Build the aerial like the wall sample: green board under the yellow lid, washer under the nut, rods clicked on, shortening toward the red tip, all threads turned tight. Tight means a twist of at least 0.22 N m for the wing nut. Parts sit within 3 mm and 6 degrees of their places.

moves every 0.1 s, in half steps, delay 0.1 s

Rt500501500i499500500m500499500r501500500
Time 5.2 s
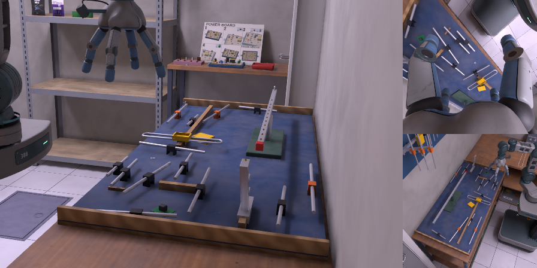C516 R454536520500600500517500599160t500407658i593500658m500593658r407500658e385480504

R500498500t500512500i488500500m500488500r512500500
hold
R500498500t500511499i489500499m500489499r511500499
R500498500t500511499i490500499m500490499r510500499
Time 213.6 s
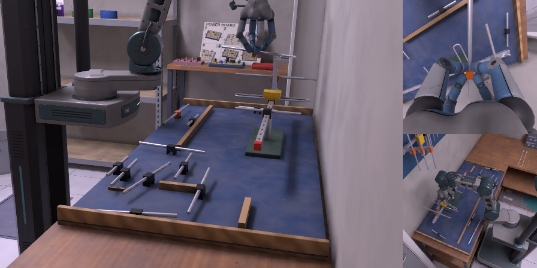C516 R548532629500600499598500519020t500483656i516500655m500522657r478500657e474471628

R584506541500448498500t499500500i499503500m496486493r515503493
R567528522500458498500t500503499i494500497m500488495r513500495
R547546507500470498500
R526546501502482498500
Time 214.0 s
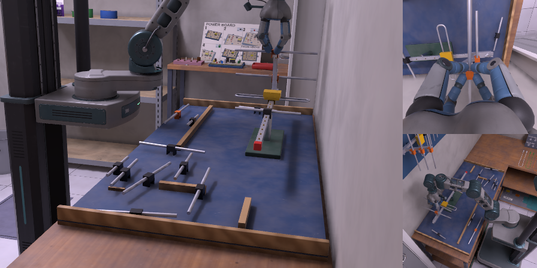C516 R565536638499600500586501552019t500484655i515500655m500522657r477500658e494481630

R511536498t500502499r513500494
R501520496500498498500i496500498m500487494
hold
hold
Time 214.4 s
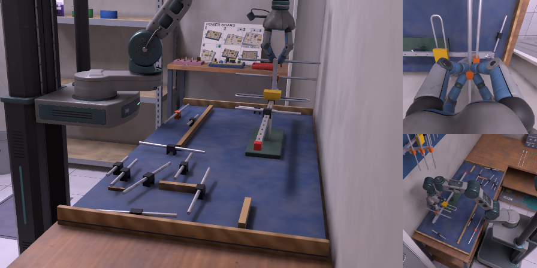C516 R566541637500600500584500555018t500485655i515500655m500522657r477500658e495481630

hold
R503488507
R502478513
R493470513500496500500e498500498
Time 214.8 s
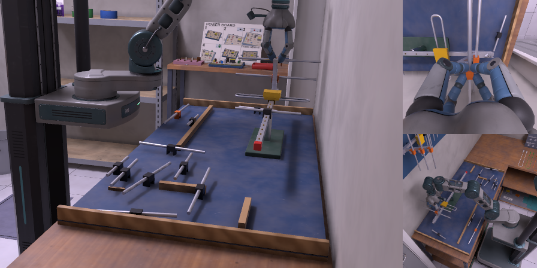C516 R566539638500600500584500555018t500485655i515500655m500522657r477500658e495481630

R480466506500488500500r513501494
R456464493500474500500i497501498m499487494r513501494
R431464486500460500500t500501499i497501498m499487494r513501494
R413468476500450500500i497501498m499487494r514501493
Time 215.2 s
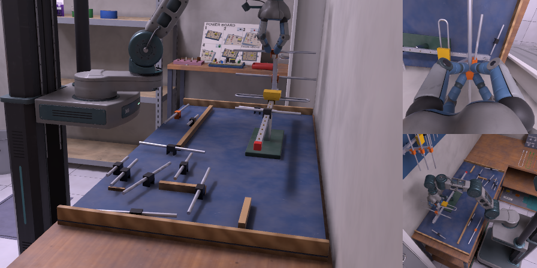C516 R560532639500600500575500566018t500485655i515500654m500522657r477500658e491479629

R407476463500442500500i497501498m499487494r514501493e405462473
R410488449500438502500i497501499m499487494r513501494e406470471
R416498440498438502500i497501499m499487494r513501494
R426502422498444502500i497501499m499487494r513501494
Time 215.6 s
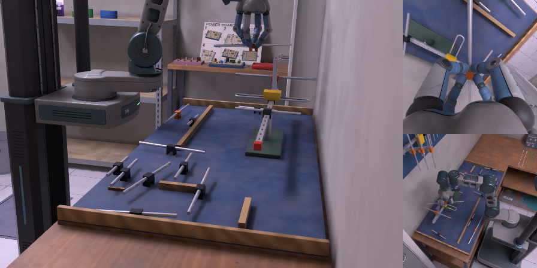C516 R539528629501600500536499593019t500484655i515500654m500522657r478500657e467469621

R433506407498452502500i497501499m499487494r514501494
R442522411500460502500i497501499m499487494r514501494
R452542423500468502500i497501499m499487494r514501494
R462568437500476502500i497501499m499487494r514501494
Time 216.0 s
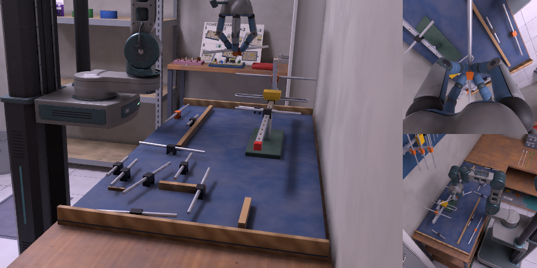C516 R526533610501600500506500600019t500484655i515500655m500522657r477500657e454469613

R469590449498482502500i497501499m499487494r514501494
R479608463498488502500t500501500i497501498m499486494r514502493
R487616475500494500500i497502498m499486494r514502493
R492608488500496500500i497502498m499486494r514502493
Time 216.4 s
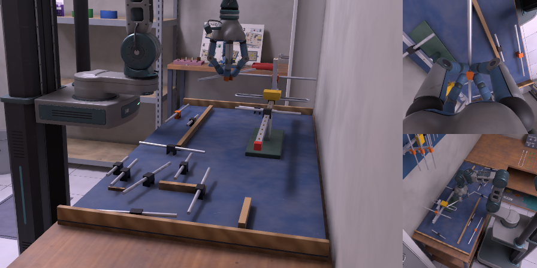C516 R521555602500600500496500600018t500484655i515500655m500522657r477500657e453469609

R495592493i497502499m499486494r514502494
R498566498i497502499m499486494r514502494
R500540500i497502499m499486494r514502494
R500518502i497502498m499486493r514502493
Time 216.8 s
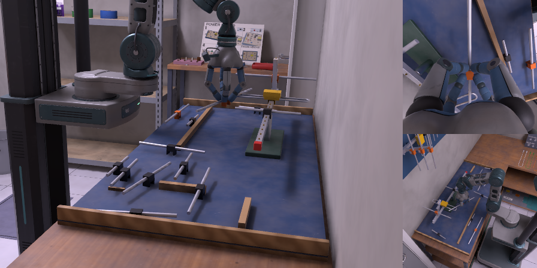C516 R521569601500600500495500600018t500485655i515500655m500522657r477500657e458469608

Rt500502499i496500497m500487494r513500494
hold
Rt500501499
R500502500i499500500
R500520500
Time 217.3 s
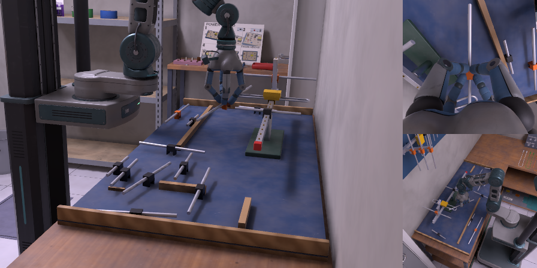C516 R521571601500600500495500600017t500486654i512500652m500522657r477500657e459469608

R500538500i499500500
R502550498
R502554498
R500552500
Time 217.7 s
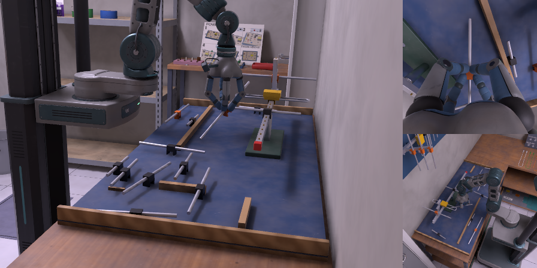C516 R521578601500600500495500600016t500486654i511500653m500521657r478500657e463469607

R502498500
Rm500488495
Rt500503499i495500498m500490496r511500495
hold
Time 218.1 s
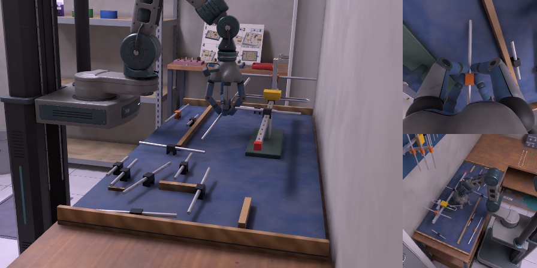C516 R521579601500600500495500600018t500484655i515500654m500521657r478500657e465470607

hold
R497496495500496500500
R492492490500490500500t500501500i498499499m501494497r507499497
R487492481498480502500i498499499
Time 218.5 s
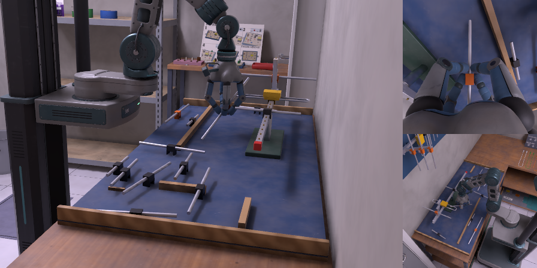C516 R521579600500600500493500600018t500484655i515500654m500521657r478500657e464469606

R483492474493472503500i498499499m501494498r507499498
R480498469487466504500t500502499i497499498m501493497r508499497
R478506467482462507500i496499498m501492497r509499497
R478518467476462509500t500503498i494499497m501490496r511499495
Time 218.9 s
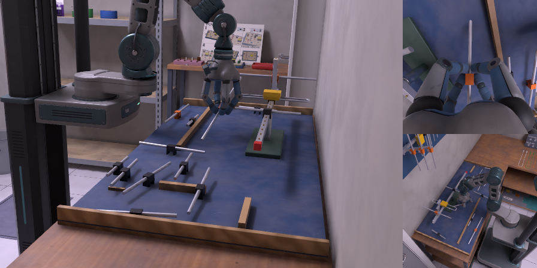C516 R518578595499600495475505597019t500484655i515500654m500521657r478500657e461469605

R479526471469466510500i494499497m501490495r511499495
R484532478467472512500t500503498i494499497m501490496r511499495
R489534485465478513500i494498497m502490495r511498495
R492536490467486512500i494498497m502490496r511498495
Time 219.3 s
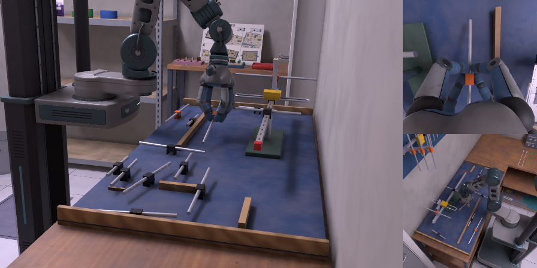C516 R513584588494596472449522583018t500484655i514500654m500521657r478500657e469470610

R495536495472492509500i494498497m502490496r511498495
R498532500476496505500i494498497m502491496r511498496
R500528502483498503500i494498497m502491496r510498496
R500522502490500500500t500502499i496498498m502493497r508498496
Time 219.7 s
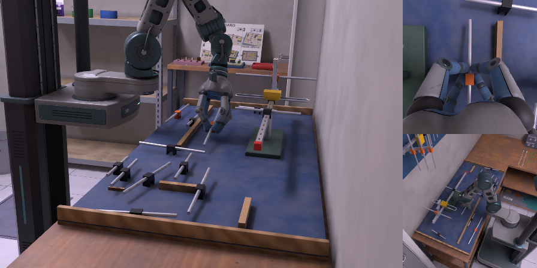C516 R512590586491589455443532576018t500484655i514500654m500521657r478500657e479474617

R500518500494502501500t500501500i497498499m502495498r506498497
R500514502i497498499m502495498r506498498
R500508502498500500500i497498499m502495498r506498498
Ri497498498m502495498r506498498
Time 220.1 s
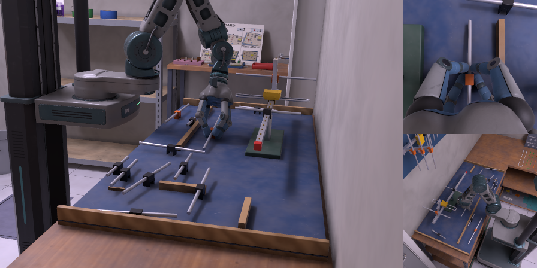C516 R512594586490586450443536574019t500484655i515500654m500521657r478500657e485476621

R500504500t500503498i495498497m502493497r507498497
Rt500504498i494498497m502492497r508498497
Ri493498496m502491496r509498496
R500502500t500503499i495498497m502493497r507498497
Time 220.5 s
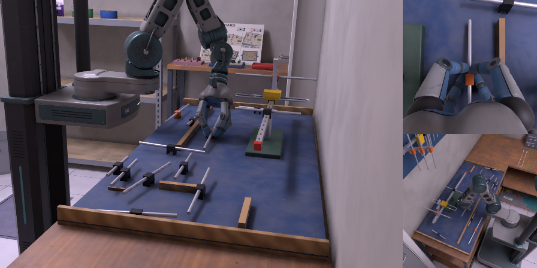C516 R512594586490586450443537574018t500484655i514500654m500521657r478500657e486476621

R500500500t500501500i498499499m501498499r502499499
R500498500t500499500i501500500m500501500r499500500
Rt500497500i503500500m500503500r497500500
R500498500t500499500i501500500m500500499r499500500
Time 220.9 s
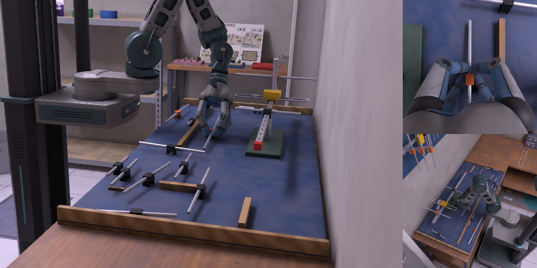C516 R512594586490586450443537574021t500483655i516500654m500523657r476500657e485476621

R500496500t500498500i502500500m500502500r498500500
Rt500494500i507500501m500506500r494500500
R500496500t500490501i510500502m500508500r492500500
R500496500t500491502i510500503m500506500r495500500
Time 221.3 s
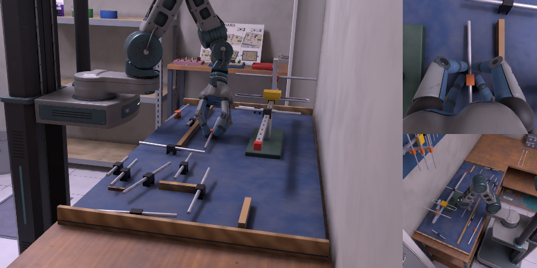C516 R512593586490586450443536574033t500476655i522500655m500528657r471500657e485476620

R500496500t500494502i507500502m500502500r498500500
Ri505500501
Rt500498501i503500501
hold
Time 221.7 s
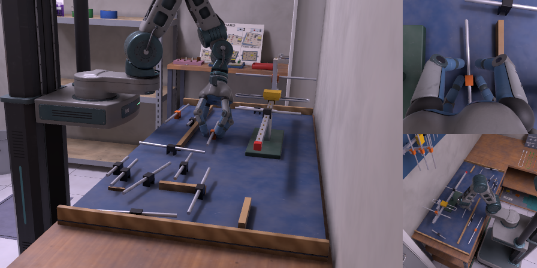C516 R512593586490586450443536574041t500470657i529500657m500530657r469500657e484476620

hold
hold
hold
hold
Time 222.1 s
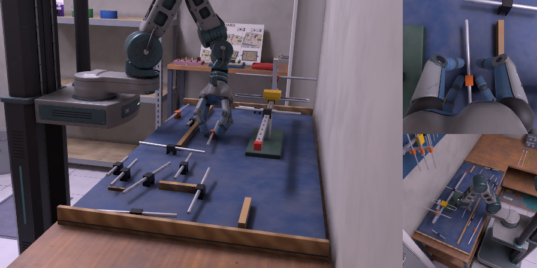C516 R512593586490586450443536574041t500470658i530500658m500530657r469500657e484476620

hold
hold
hold
hold
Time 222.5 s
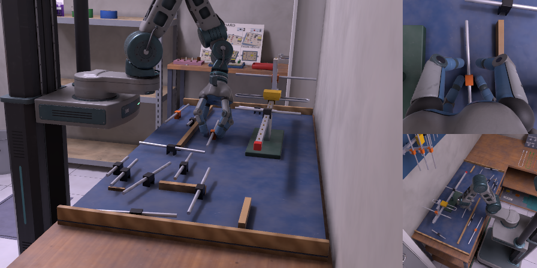C516 R512593586490586450443536574041t500470658i530500658m500530657r469500657e484476620

hold
R500498500
R500488500
R500476500
R498468500499508496500
